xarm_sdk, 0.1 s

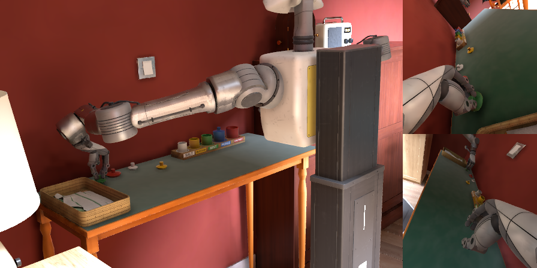R 461 -331 147, 0 0 -100, 50 87 0, 28, tips 15 28 134, 25 73 135, 7 73 135, -11 43 71. L 641 439 38, 9 2 -100, -21 98 0, 7, tips 16 -37 134, 25 -59 135, 6 -61 136, -11 -45 62. Base. Camera -876 1260 596, 73 -64 -24, -67 -74 -4
right.set_servo_cartesian([460.8, -330.6, 147.0, -179.9, -0.1, 150.1])
right.set_gripper_position(232)
right.move_thumb(14.9, 28.5, 134.3)
right.move_index(25.4, 73.0, 135.1)
right.move_middle(6.6, 73.0, 135.2)
right.move_ring(-10.6, 43.2, 71.0)
left.set_servo_cartesian([640.7, 438.6, 37.9, 180.0, 5.0, -167.9])
left.set_gripper_position(54)
left.move_thumb(16.3, -37.1, 134.4)
left.move_index(25.4, -58.9, 135.2)
left.move_middle(6.4, -61.0, 135.7)
left.move_ring(-10.6, -44.6, 62.3)
base.move(0.0, 0.0, 0.0)

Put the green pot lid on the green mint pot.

right.set_servo_cartesian([460.5, -330.9, 147.1, -180.0, 0.0, 150.1])
right.move_thumb(15.1, 28.6, 134.3)
right.move_index(26.1, 73.7, 135.1)
right.move_middle(6.6, 72.9, 135.2)
right.move_ring(-10.6, 43.1, 71.0)
left.set_servo_cartesian([640.7, 423.6, 60.9, 180.0, 5.0, -167.9])
left.set_gripper_position(0)
left.move_thumb(17.3, -51.2, 130.2)
left.move_index(24.1, -53.2, 133.0)
left.move_middle(6.5, -53.0, 132.2)
left.move_ring(-10.6, -45.6, 60.3)
base.move(0.0, 0.2, 0.0)
